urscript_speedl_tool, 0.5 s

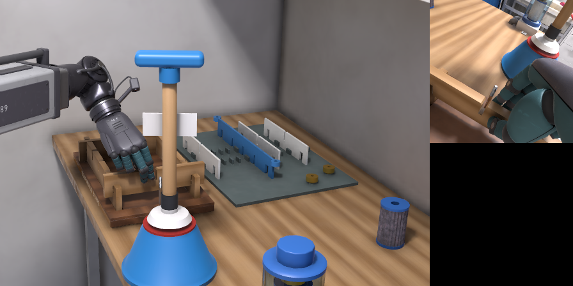R -129 599 1333, 29 95 10, 46 -5 -89, 7, tips 15 36 122, 23 60 122, 7 58 122, -8 28 64, -17 31 56. Base. Camera 683, 1 37 93, 100 -2 0

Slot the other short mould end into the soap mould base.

speedl(in_tool([-0.011, -0.002, 0.037, 0.00, 0.01, 0.00]), a=5)
rq_move(255)
set_thumb([0.000, 0.000, 0.000])
set_index([0.000, 0.000, 0.000])
set_middle([0.000, 0.002, 0.001])
set_ring([0.000, 0.000, 0.000])
set_little([0.000, 0.000, 0.000])
set_base([0.000, 0.000, 0.000])
